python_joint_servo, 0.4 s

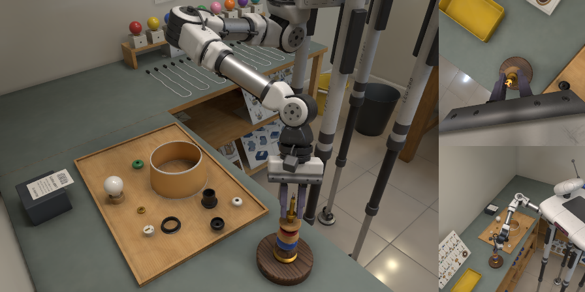R joints -22 105 -100 112 -102 62 63, 368 538 184, 10 41 -91, 97 -23 0, 23. Torso joints 665. Base. Camera 580 1016 762, -10 -78 -61, -99 14 -3
arm.servo_j([-0.381, 1.834, -1.750, 1.960, -1.787, 1.083, 1.102])
arm.gripper.move(0.023)
torso.move(0.665)
base.move(0.000, 0.000, 0.000)

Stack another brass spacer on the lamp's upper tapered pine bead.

arm.servo_j([-0.372, 1.811, -1.782, 1.996, -1.886, 1.046, 1.167])
arm.gripper.move(0.017)
